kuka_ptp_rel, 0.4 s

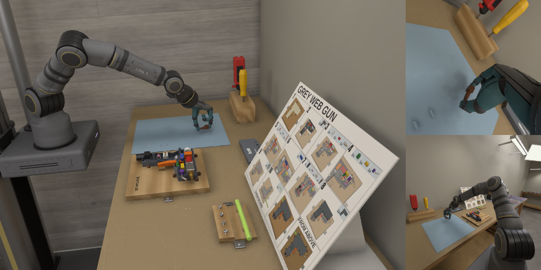R joints 42 42 45 93 -24 22 -14, 594 -18 28, 1 0 -100, 94 33 1, 21, tips 13 16 104, 13 60 106, 5 38 56. Torso joints 526. Base. Camera 501 -1183 535, 7 90 -42, 99 -10 -6

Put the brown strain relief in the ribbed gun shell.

PTP_REL {A1 5.71, A2 -3.45, A3 5.24, A4 0.36, A5 3.63, A6 4.88, A7 -2.54}
GRIP(5.2)
